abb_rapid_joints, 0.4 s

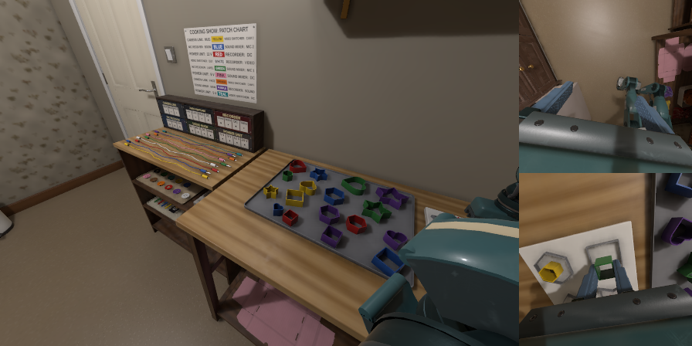R joints 91 137 -93 101 -91 87 -152, 70 -645 75, 1 1 -100, 90 44 1, 27. L joints 8 113 12 105 118 -103 19, 333 434 296, 0 0 -100, 0 -100 0, 110. Torso joints 326. Base. Head -32 33. Camera 105 -47 474, 71 -44 -55, -53 -85 0
T_ROB_R: MoveAbsJ [91.2,137.1,-93.4,101.3,-90.7,87.4,-151.9], vmax, fine, tool0;
T_ROB_R: g_MoveTo 26.9;
T_ROB_L: MoveAbsJ [7.9,113.1,12.5,104.9,118.2,-102.7,19.1], vmax, fine, tool0;
T_ROB_L: g_MoveTo 110.0;
Set_torso [326.2];
Set_base [0.0,0.0,0.0];
Set_head [-32.0,33.1];

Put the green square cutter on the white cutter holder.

T_ROB_R: MoveAbsJ [91.3,136.3,-96.0,100.6,-91.8,85.4,-151.7], vmax, fine, tool0;
T_ROB_R: g_MoveTo 17.0;
Set_base [0.0,0.1,0.0];
